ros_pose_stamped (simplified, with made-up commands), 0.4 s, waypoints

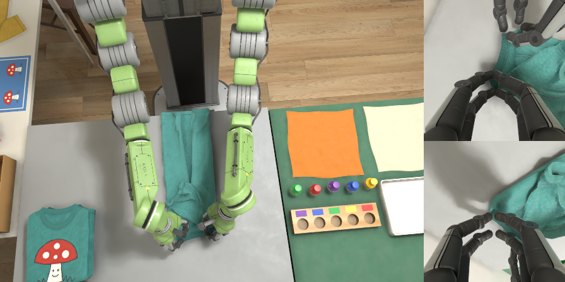R 660 -81 51, 18 20 -96, -85 53 -5, 2, tips 18 -10 144, 18 8 145, -18 9 144, -18 -11 144. L 652 31 49, 24 -31 -92, -92 -39 -11, 0, tips 19 2 146, 18 -7 148, -18 -4 147, -18 9 145. Base. Camera 725 21 1179, -32 3 -95, 10 99 0
right_pose: {position: {x: 0.6601, y: -0.0807, z: 0.0509}, orientation: {x: -0.482, y: 0.865, z: 0.041, w: 0.129}}
right_gripper: {position: 0.0020}
right_thumb: {thumb_x: 0.0180, thumb_y: -0.0102, thumb_z: 0.1442}
right_index: {index_x: 0.0184, index_y: 0.0077, index_z: 0.1446}
right_middle: {middle_x: -0.0184, middle_y: 0.0091, middle_z: 0.1441}
right_ring: {ring_x: -0.0184, ring_y: -0.0111, ring_z: 0.1444}
left_pose: {position: {x: 0.6520, y: 0.0307, z: 0.0495}, orientation: {x: 0.811, y: -0.550, z: 0.189, w: 0.062}}
left_gripper: {position: 0.0000}
left_thumb: {thumb_x: 0.0190, thumb_y: 0.0023, thumb_z: 0.1464}
left_index: {index_x: 0.0184, index_y: -0.0065, index_z: 0.1477}
left_middle: {middle_x: -0.0184, middle_y: -0.0037, middle_z: 0.1475}
left_ring: {ring_x: -0.0184, ring_y: 0.0092, ring_z: 0.1455}
base: {forward: 0.0000, left: 0.0000, turn_left: 0.000}

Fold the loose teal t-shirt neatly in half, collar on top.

right_pose: {position: {x: 0.6600, y: -0.0807, z: 0.0509}, orientation: {x: -0.482, y: 0.865, z: 0.041, w: 0.129}}
right_gripper: {position: 0.0000}
right_thumb: {thumb_x: 0.0188, thumb_y: -0.0017, thumb_z: 0.1397}
right_index: {index_x: 0.0184, index_y: -0.0042, index_z: 0.1384}
right_middle: {middle_x: -0.0184, middle_y: -0.0020, middle_z: 0.1385}
right_ring: {ring_x: -0.0184, ring_y: 0.0004, ring_z: 0.1386}
left_pose: {position: {x: 0.6519, y: 0.0307, z: 0.0496}, orientation: {x: 0.811, y: -0.550, z: 0.189, w: 0.062}}
left_thumb: {thumb_x: 0.0188, thumb_y: -0.0286, thumb_z: 0.1242}
left_index: {index_x: 0.0184, index_y: 0.0386, index_z: 0.1117}
left_middle: {middle_x: -0.0184, middle_y: 0.0403, middle_z: 0.1109}
left_ring: {ring_x: -0.0184, ring_y: -0.0323, ring_z: 0.1156}
base: {forward: 0.0000, left: 0.0002, turn_left: 0.000}
